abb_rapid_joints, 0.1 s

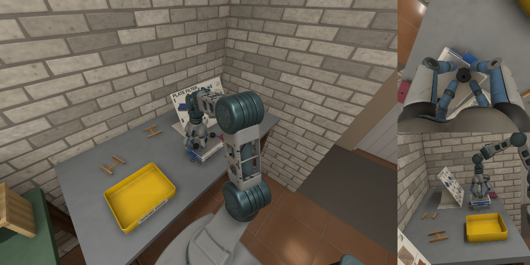R joints 85 -67 16 103 0 61 -9, 430 -279 109, 0 0 -100, 99 -15 0, 48, tips 0 -34 157, 33 0 157, 0 33 157, -33 0 157. Torso joints 574. Base. Camera 1 105 704, 55 -51 -66, -69 -73 0
MoveAbsJ [85.3,-67.4,15.8,103.4,-0.3,60.7,-8.9], vmax, fine, tool0;
g_MoveTo 47.8;
Set_thumb [0.0,-33.6,157.2];
Set_index [33.3,0.0,157.3];
Set_middle [0.0,33.2,157.5];
Set_ring [-33.1,0.0,157.5];
Set_torso [574.4];
Set_base [0.0,0.0,0.0];

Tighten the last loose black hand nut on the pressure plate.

MoveAbsJ [85.9,-68.1,16.2,102.8,-0.4,61.0,-38.7], vmax, fine, tool0;
g_MoveTo 48.1;
Set_thumb [0.0,-33.4,156.4];
Set_index [33.2,0.0,157.4];
Set_middle [0.0,33.1,157.5];
Set_ring [-33.5,0.0,157.6];
Set_base [-0.1,0.0,0.0];
